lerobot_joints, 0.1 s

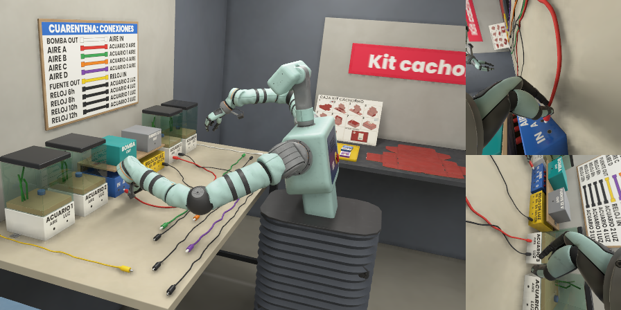R joints 97 93 -75 114 95 -58 15, 569 -300 992, 30 -30 -91, 71 71 1, 9, tips 13 24 104, 13 54 105, 6 36 62. L joints 59 48 -24 68 121 -84 -94, 669 240 847, 66 -20 -73, 39 91 10, 0, tips 13 -32 105, 13 -48 106, 5 -37 55. Torso joints 164. Base. Camera -142 1554 1501, 29 -91 -30, -94 -32 7
{"right_j1.pos": 96.6, "right_j2.pos": 92.8, "right_j3.pos": -74.6, "right_j4.pos": 114.2, "right_j5.pos": 95.4, "right_j6.pos": -58.5, "right_j7.pos": 15.2, "right_grip.pos": 11, "right_thumb_x.pos": 12.7, "right_thumb_y.pos": 24.3, "right_thumb_z.pos": 104.3, "right_index_x.pos": 12.7, "right_index_y.pos": 54.5, "right_index_z.pos": 105.3, "right_middle_x.pos": 5.6, "right_middle_y.pos": 36.5, "right_middle_z.pos": 62.3, "left_j1.pos": 59.2, "left_j2.pos": 48.4, "left_j3.pos": -23.9, "left_j4.pos": 67.7, "left_j5.pos": 121.2, "left_j6.pos": -83.6, "left_j7.pos": -94.2, "left_grip.pos": 0, "left_thumb_x.pos": 12.7, "left_thumb_y.pos": -31.8, "left_thumb_z.pos": 105.1, "left_index_x.pos": 13.3, "left_index_y.pos": -47.8, "left_index_z.pos": 105.9, "left_middle_x.pos": 5.0, "left_middle_y.pos": -37.1, "left_middle_z.pos": 54.9, "t1.pos": 163.8, "forward.pos": 0.0, "left.pos": 0.0, "turn_left.pos": 0.0}

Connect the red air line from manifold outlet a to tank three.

{"right_j1.pos": 96.6, "right_j2.pos": 92.8, "right_j3.pos": -74.6, "right_j4.pos": 114.2, "right_j5.pos": 95.4, "right_j6.pos": -58.5, "right_j7.pos": 15.2, "right_grip.pos": 11, "right_thumb_x.pos": 12.3, "right_thumb_y.pos": 23.3, "right_thumb_z.pos": 104.6, "right_index_x.pos": 12.9, "right_index_y.pos": 54.4, "right_index_z.pos": 104.9, "right_middle_x.pos": 5.5, "right_middle_y.pos": 36.6, "right_middle_z.pos": 61.9, "left_j1.pos": 60.6, "left_j2.pos": 47.4, "left_j3.pos": -25.1, "left_j4.pos": 68.1, "left_j5.pos": 120.3, "left_j6.pos": -85.0, "left_j7.pos": -95.5, "left_grip.pos": 0, "left_thumb_x.pos": 13.6, "left_thumb_y.pos": -40.3, "left_thumb_z.pos": 102.8, "left_index_x.pos": 14.3, "left_index_y.pos": -39.8, "left_index_z.pos": 103.6, "left_middle_x.pos": 4.9, "left_middle_y.pos": -37.0, "left_middle_z.pos": 54.7, "t1.pos": 163.7, "forward.pos": 0.0, "left.pos": 0.3, "turn_left.pos": 0.0}
